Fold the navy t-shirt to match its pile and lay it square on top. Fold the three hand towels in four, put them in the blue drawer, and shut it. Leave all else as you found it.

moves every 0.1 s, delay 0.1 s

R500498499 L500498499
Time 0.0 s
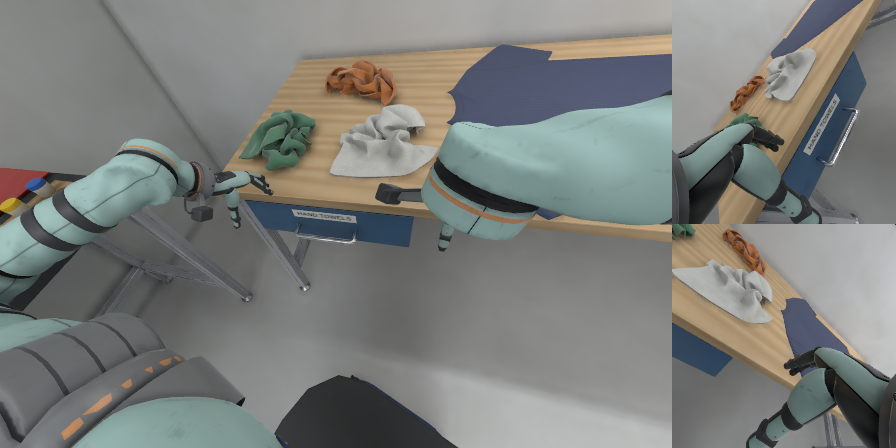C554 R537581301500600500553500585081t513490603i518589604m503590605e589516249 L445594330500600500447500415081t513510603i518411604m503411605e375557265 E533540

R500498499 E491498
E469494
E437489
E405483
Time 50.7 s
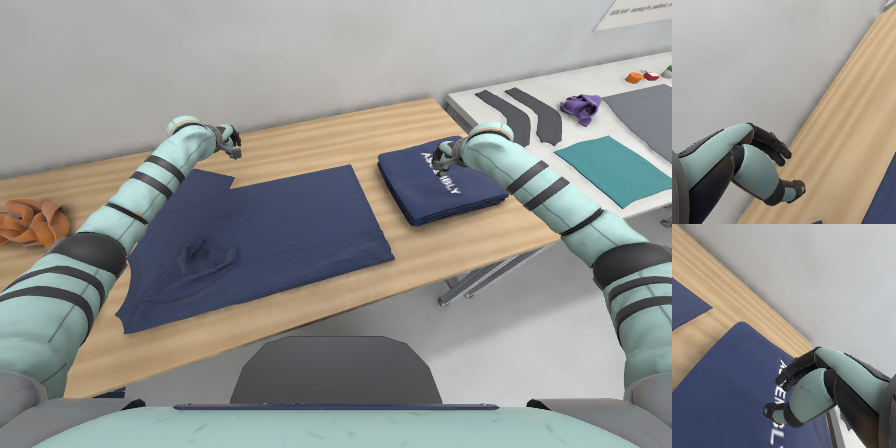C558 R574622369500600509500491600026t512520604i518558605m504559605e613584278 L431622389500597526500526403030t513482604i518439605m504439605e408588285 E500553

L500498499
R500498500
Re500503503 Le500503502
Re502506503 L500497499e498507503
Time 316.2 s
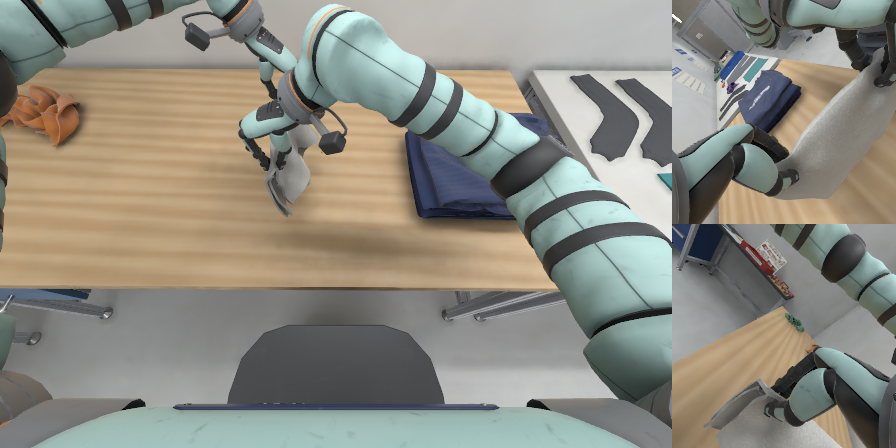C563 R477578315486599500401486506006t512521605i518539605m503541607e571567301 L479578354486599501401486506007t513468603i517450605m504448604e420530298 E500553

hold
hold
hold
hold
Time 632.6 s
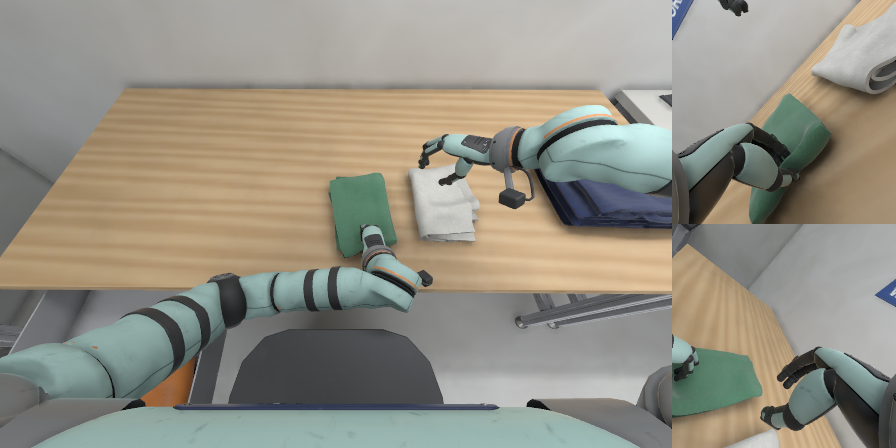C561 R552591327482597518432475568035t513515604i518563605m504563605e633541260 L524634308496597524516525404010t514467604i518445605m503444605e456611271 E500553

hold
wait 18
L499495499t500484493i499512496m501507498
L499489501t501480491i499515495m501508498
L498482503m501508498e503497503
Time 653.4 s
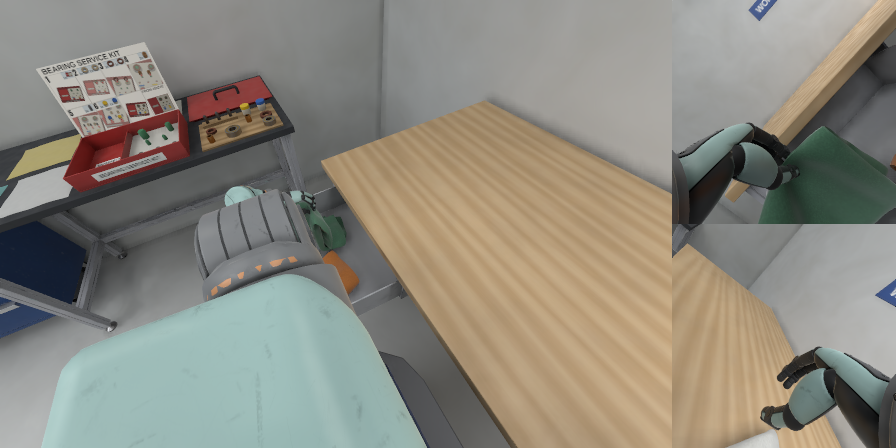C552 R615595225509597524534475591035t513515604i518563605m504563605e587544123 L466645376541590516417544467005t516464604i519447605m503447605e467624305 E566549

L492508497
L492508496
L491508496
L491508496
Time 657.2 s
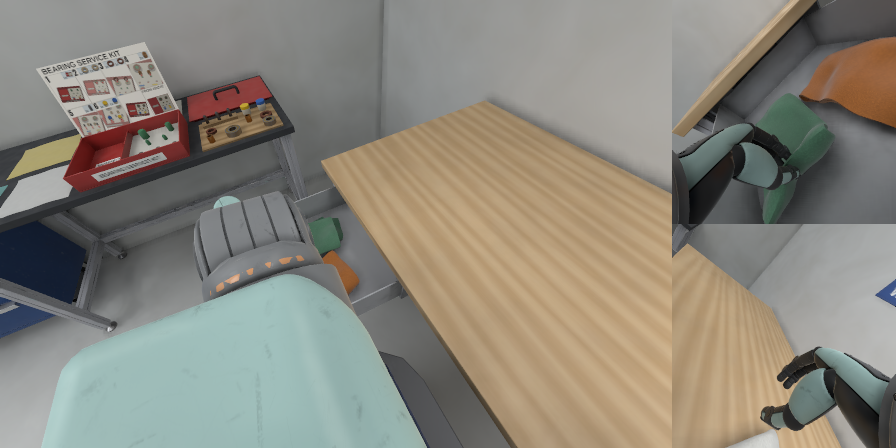C552 R615595225509597524534475591035t513515604i518563605m504563605e587544123 L438668365499600492408497462005t516466605i518448605m503448604e457622303 E566549

L501505500499500502500
L501506500
L500505500500500502500
L500502500
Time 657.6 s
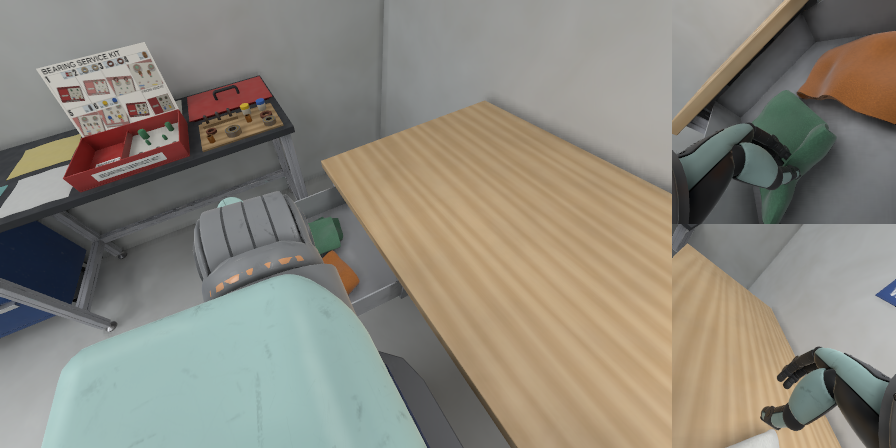C552 R615595225509597524534475591035t513515604i518563605m504563605e587544123 L438670365497600491408494462005t516466605i518448605m503448604e457622303 E566549

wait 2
L499499500t500479490
Lt499488494i499507497m500501499
L499498499t498505499i499497500m500494501
Lt497516500i499489501m500489501
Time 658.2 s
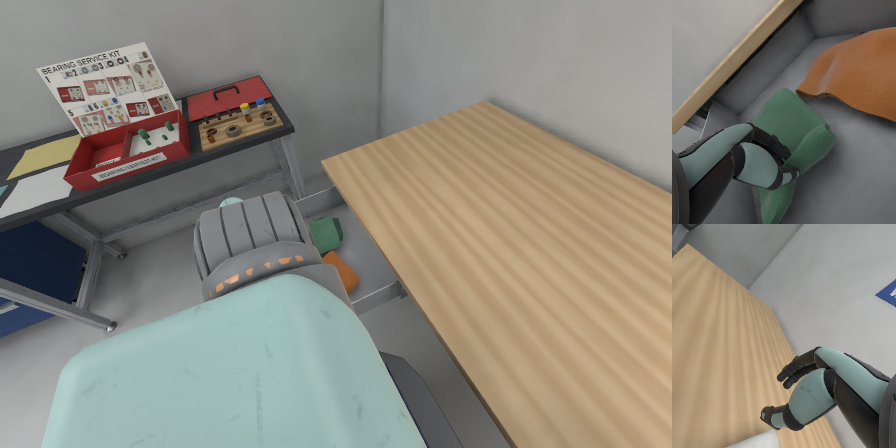C552 R615595225509597524534475591035t513515604i518563605m504563605e587544123 L438671365496600491408493462006t515467605i518448605m503448604e458622303 E566549

Lt497518500i500488501m501489501
Lt498517500i500490501
Lt499507500i500496500m500497500
Li500499500
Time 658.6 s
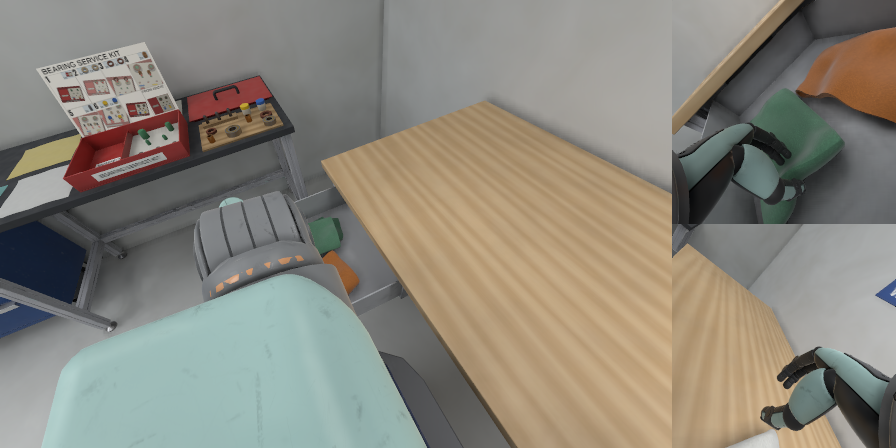C552 R615595225509597524534475591035t513515604i518563605m504563605e587544123 L438671365496600491408493462034t512483605i518437606m504437605e458622303 E566549

Lt500499500i500501500
L499498500m500501500
L499497500
L499497499
L499497499e502500502
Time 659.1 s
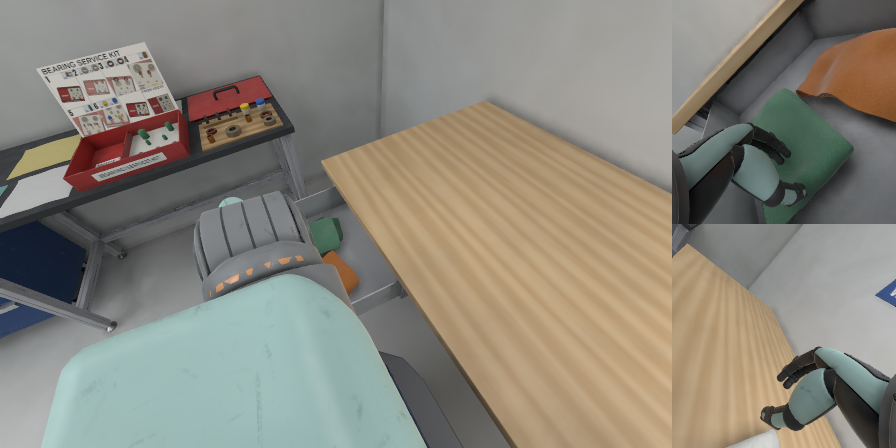C552 R615595225509597524534475591035t513515604i518563605m504563605e587544123 L438670365496600491408493462036t512485604i518437606m503437605e458622303 E566549

L499497499e502500503
L499497499
L499497500
hold
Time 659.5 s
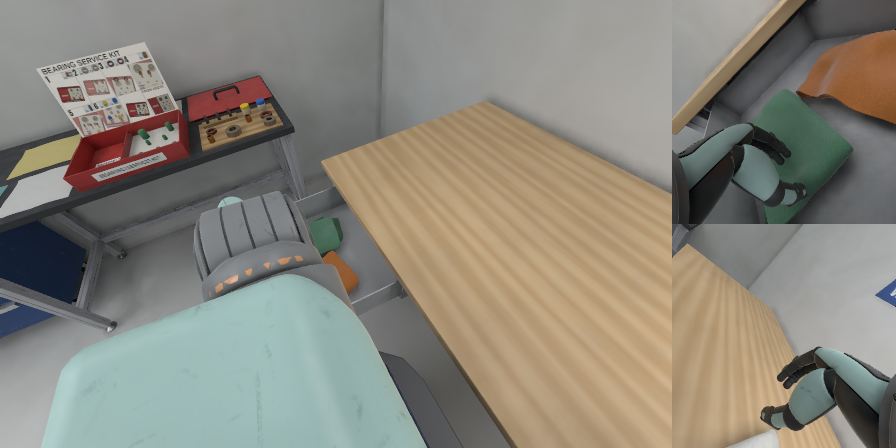C552 R615595225509597524534475591035t513515604i518563605m504563605e587544123 L438670365496600491408493462036t512485604i518437606m503437605e458622304 E566549

hold
hold
L499494499
L499488499
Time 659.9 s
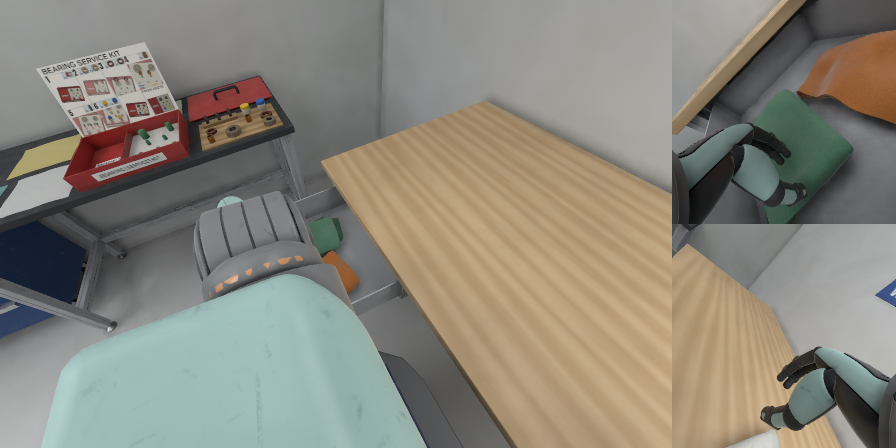C552 R615595225509597524534475591035t513515604i518563605m504563605e587544123 L438669365496600491408493462036t512485604i518437606m503437605e458622304 E566549

L498482499
L498478498501500500500
L498477498502500500500
L499476499503499499500
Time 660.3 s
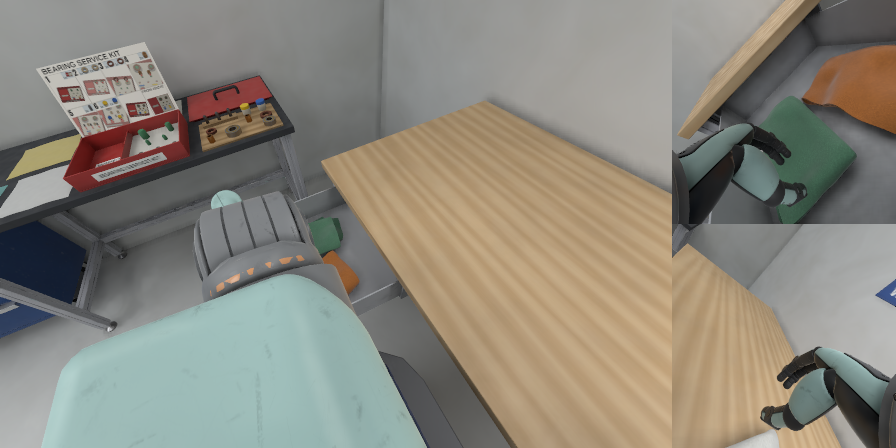C552 R615595225509597524534475591035t513515604i518563605m504563605e587544123 L438661364496600493408493461036t512485604i518437606m503437605e457622302 E566549

L500476498503499498500e485498489
L500477497502500498500e478497485
L499477496503500497500e478495485
L500478496503499497500e483496488
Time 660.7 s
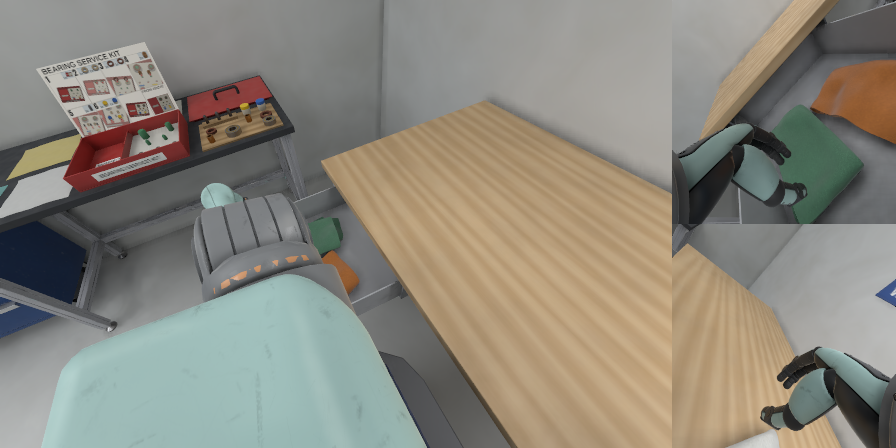C552 R615595225509597524534475591035t513515604i518563605m504563605e587544123 L438651364497600497408496461036t512485604i518437606m503437605e451621298 E566549

L500482497502499498500
L500487498502499498500
L500492498
hold
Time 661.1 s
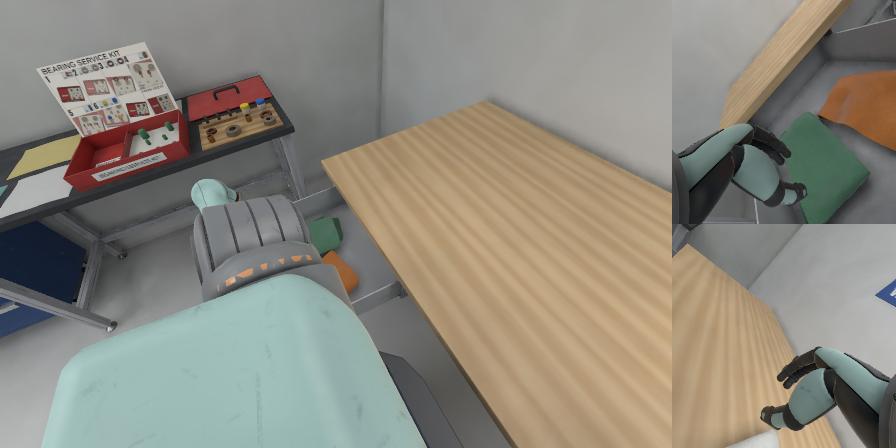C552 R615595225509597524534475591035t513515604i518563605m504563605e587544123 L438644363500600500409500459036t512485604i518437606m503437605e445620294 E566549

hold
L499499500
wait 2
L500496495500497500500t500499500i500502500
L501492490500493499500t501493499i500506499m500502500
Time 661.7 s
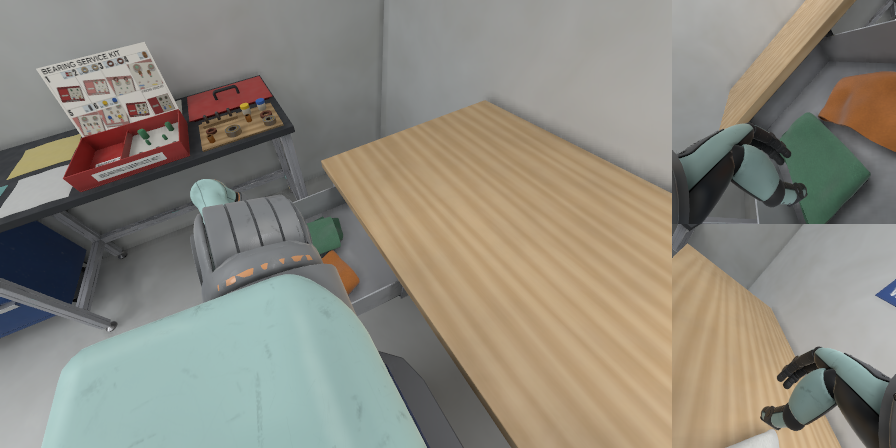C552 R615595225509597524534475591035t513515604i518563605m504563605e587544123 L438644363500600500409500459036t512485604i518437606m503437605e445620293 E566549

L501488485501489499500t500498500i500502500
L501487482501485499500t500495499i500504499e509506478
L501488480501484499500t500501500i500499500e512506477
L502489481501484498500e512505477
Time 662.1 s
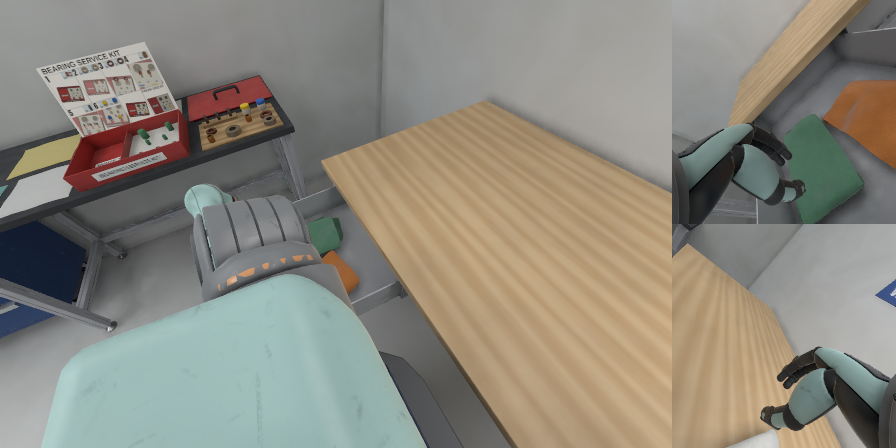C552 R615595225509597524534475591035t513515604i518563605m504563605e587544123 L439640357501600501417501445029t513481604i518440605m503439605e447622286 E566549

L501491482500484498500e513505479
L501493483499484499500e515505481
L502494484499484500500e520506486
L502495484499484500500e526507491
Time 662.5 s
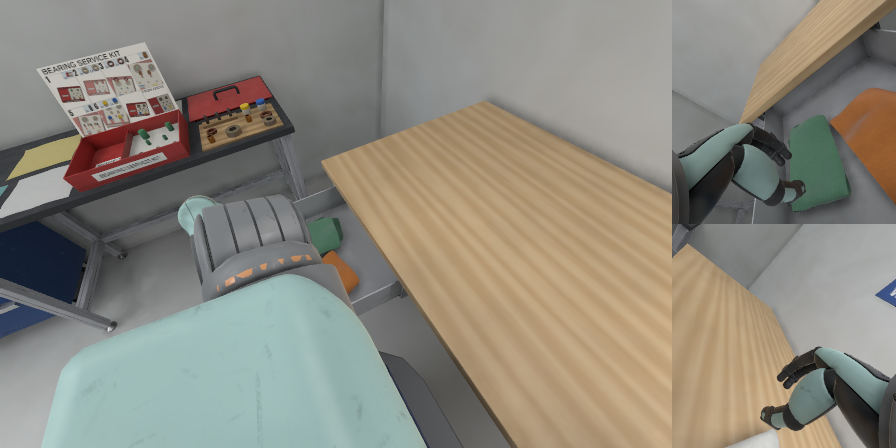C552 R615595225509597524534475591035t513515604i518563605m504563605e587544123 L440636349502600503433503426030t513482604i518440605m503439605e453624276 E566549

L502496484499485500500e528507495
L501496485499485501500e529506497
L501497486498484501500e530504500
L501498487498484500500e530503502
